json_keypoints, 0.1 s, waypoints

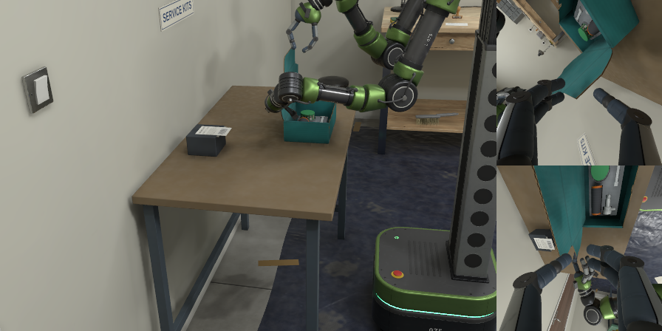R 546 63 1139, 23 23 -94, -97 0 -24, 22, tips 0 -20 144, 12 19 146, -12 20 146. L 587 200 997, 4 -97 -24, 73 20 -66, 42, tips 0 30 145, 12 -29 146, -12 -29 146. Base. Camera 270 1984 1596, 22 -88 -43, -97 -22 -4
{"right": {"points": [518.0, 35.6, 1251.9, 566.7, 63.3, 1143.7, 525.5, 63.4, 1133.5], "thumb": [0.0, -20.1, 144.2], "index": [11.5, 19.1, 145.8], "middle": [-11.5, 19.7, 145.7]}, "left": {"points": [581.7, 316.7, 1025.4, 609.7, 206.4, 976.2, 564.3, 194.2, 1017.0], "thumb": [0.0, 30.1, 145.5], "index": [11.5, -28.9, 146.3], "middle": [-11.5, -29.5, 146.2]}, "base": [0.0, 0.0, 0.000]}

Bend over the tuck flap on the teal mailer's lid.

{"right": {"points": [566.1, 38.9, 1255.0, 616.7, 70.8, 1148.3, 570.6, 73.6, 1137.8], "thumb": [0.0, -22.7, 145.3], "index": [11.5, 21.5, 146.6], "middle": [-11.5, 21.4, 146.1]}, "left": {"points": [580.5, 317.4, 1026.1, 608.5, 207.0, 977.5, 564.2, 195.0, 1017.3], "thumb": [0.0, 30.2, 145.5], "index": [11.5, -28.8, 146.3], "middle": [-11.5, -29.6, 146.6]}, "base": [-0.6, -0.4, -0.001]}
